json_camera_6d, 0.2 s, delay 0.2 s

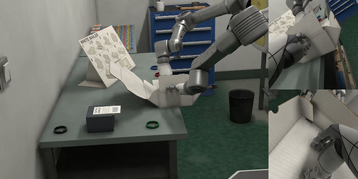R 176 15 1861, 6 94 35, 3 35 -94, 60, tips 12 13 134, 25 88 136, 7 89 135, -11 90 131. L 221 70 1649, -4 80 59, 34 57 -75, 40, tips 30 -105 101, 29 -155 104, 4 -166 109, -19 -157 105. Base. Camera 1580, -6 -93 -35
{"right": {"position": [0.176, 0.015, 1.861], "rotation": [0.998, -0.066, 0.010, 0.032, 0.346, -0.938], "gripper": 0.060, "thumb": [0.012, 0.013, 0.134], "index": [0.025, 0.088, 0.136], "middle": [0.007, 0.089, 0.135], "ring": [-0.011, 0.090, 0.131]}, "left": {"position": [0.221, 0.070, 1.649], "rotation": [0.939, -0.173, 0.296, 0.341, 0.568, -0.749], "gripper": 0.040, "thumb": [0.030, -0.105, 0.101], "index": [0.029, -0.155, 0.104], "middle": [0.004, -0.166, 0.109], "ring": [-0.019, -0.157, 0.105]}, "base": [0.000, 0.000, 0.000]}

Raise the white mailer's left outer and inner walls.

{"right": {"position": [0.178, 0.021, 1.864], "rotation": [0.997, -0.072, 0.006, 0.032, 0.361, -0.932], "gripper": 0.060, "thumb": [0.012, 0.013, 0.134], "index": [0.025, 0.089, 0.135], "middle": [0.007, 0.090, 0.136], "ring": [-0.011, 0.090, 0.131]}, "left": {"position": [0.230, 0.065, 1.598], "rotation": [0.935, -0.175, 0.307, 0.351, 0.563, -0.748], "gripper": 0.040, "thumb": [0.030, -0.104, 0.102], "index": [0.029, -0.155, 0.104], "middle": [0.006, -0.166, 0.110], "ring": [-0.019, -0.157, 0.105]}, "base": [0.000, 0.000, 0.000]}
